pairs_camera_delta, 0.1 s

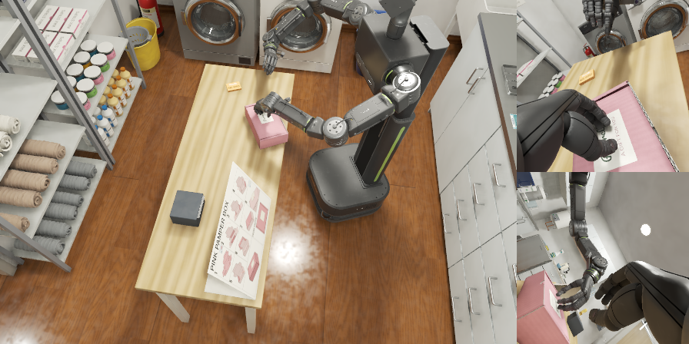R 50 -472 1805, -29 96 2, 28 10 -95, 14, tips 13 26 104, 18 53 105, 3 53 105, -11 54 102, -24 55 92. L 37 -271 1758, 12 49 86, 53 70 -47, 22, tips 12 -23 104, 18 -55 105, 3 -61 109, -10 -55 103, -23 -58 92. Base. Camera 1448, 1 -52 -86

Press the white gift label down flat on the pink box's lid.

R: position x=+1 y=+0 z=+0 rotation rx=+0.0 ry=-0.1 rz=+0.0 grip=+1 thumb thumb_x=+0 thumb_y=+0 thumb_z=+0 index index_x=+0 index_y=+0 index_z=+0 middle middle_x=+0 middle_y=+0 middle_z=+0 ring ring_x=+0 ring_y=+0 ring_z=+0 little little_x=+0 little_y=+1 little_z=+0 | L: position x=+7 y=+12 z=-4 rotation rx=-2.9 ry=-5.3 rz=-0.3 grip=-1 thumb thumb_x=+0 thumb_y=+0 thumb_z=+0 index index_x=+0 index_y=+0 index_z=+0 middle middle_x=+1 middle_y=+4 middle_z=-3 ring ring_x=+0 ring_y=+1 ring_z=+0 little little_x=+0 little_y=+0 little_z=+0 | base forward=+0 left=+0 turn_left=+0.0
